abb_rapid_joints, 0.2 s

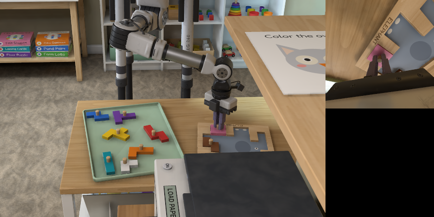R joints 19 98 -101 101 -84 77 -56, 679 263 38, 0 1 -100, 68 73 1, 12. Torso joints 573. Base. Camera 2071 99 903, -87 -2 -50, -3 100 1
MoveAbsJ [18.7,98.2,-101.5,101.2,-84.0,76.8,-56.1], vmax, fine, tool0;
g_MoveTo 11.7;
Set_torso [572.8];
Set_base [0.0,0.0,0.0];

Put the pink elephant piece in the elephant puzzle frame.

g_MoveTo 26.7;
Set_base [-0.2,0.1,0.0];
